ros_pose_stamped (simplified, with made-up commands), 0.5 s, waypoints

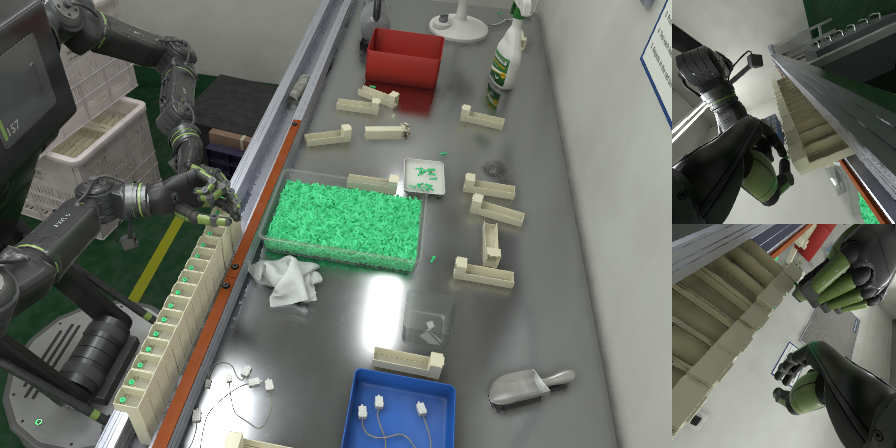R 503 -93 203, 94 -33 -2, 33 94 -1, 8, tips 14 35 124, 24 59 125, 6 59 125, -10 40 66, -21 39 60. L 451 23 135, 93 -24 -27, 24 97 -6, 0, tips 18 -38 106, 19 -55 108, 6 -44 66, -10 -42 59, -22 -40 54. Base. Camera 786 -755 870, -10 71 -69, 98 19 4
right_pose: {position: {x: 0.5030, y: -0.0927, z: 0.2032}, orientation: {x: 0.116, y: 0.703, z: -0.121, w: 0.691}}
right_gripper: {position: 0.0085}
right_thumb: {thumb_x: 0.0145, thumb_y: 0.0352, thumb_z: 0.1241}
right_index: {index_x: 0.0240, index_y: 0.0587, index_z: 0.1251}
right_middle: {middle_x: 0.0063, middle_y: 0.0586, middle_z: 0.1250}
right_ring: {ring_x: -0.0096, ring_y: 0.0402, ring_z: 0.0660}
right_little: {little_x: -0.0209, little_y: 0.0392, little_z: 0.0596}
left_pose: {position: {x: 0.4506, y: 0.0226, z: 0.1355}, orientation: {x: 0.076, y: 0.792, z: -0.096, w: 0.598}}
left_gripper: {position: 0.0000}
left_thumb: {thumb_x: 0.0178, thumb_y: -0.0376, thumb_z: 0.1059}
left_index: {index_x: 0.0193, index_y: -0.0553, index_z: 0.1080}
left_middle: {middle_x: 0.0062, middle_y: -0.0442, middle_z: 0.0663}
left_ring: {ring_x: -0.0103, ring_y: -0.0417, ring_z: 0.0588}
left_little: {little_x: -0.0216, little_y: -0.0405, little_z: 0.0538}
base: {forward: 0.0000, left: 0.0000, turn_left: 0.000}

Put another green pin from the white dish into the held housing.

right_pose: {position: {x: 0.5029, y: -0.0928, z: 0.2033}, orientation: {x: 0.116, y: 0.703, z: -0.122, w: 0.691}}
right_gripper: {position: 0.0082}
right_thumb: {thumb_x: 0.0145, thumb_y: 0.0359, thumb_z: 0.1242}
right_middle: {middle_x: 0.0064, middle_y: 0.0581, middle_z: 0.1250}
right_little: {little_x: -0.0207, little_y: 0.0393, little_z: 0.0597}
left_pose: {position: {x: 0.4511, y: 0.0213, z: 0.1335}, orientation: {x: 0.076, y: 0.792, z: -0.096, w: 0.599}}
left_thumb: {thumb_x: 0.0183, thumb_y: -0.0403, thumb_z: 0.1047}
left_index: {index_x: 0.0196, index_y: -0.0526, index_z: 0.1066}
left_middle: {middle_x: 0.0061, middle_y: -0.0443, middle_z: 0.0662}
left_ring: {ring_x: -0.0105, ring_y: -0.0420, ring_z: 0.0585}
left_little: {little_x: -0.0211, little_y: -0.0404, little_z: 0.0538}
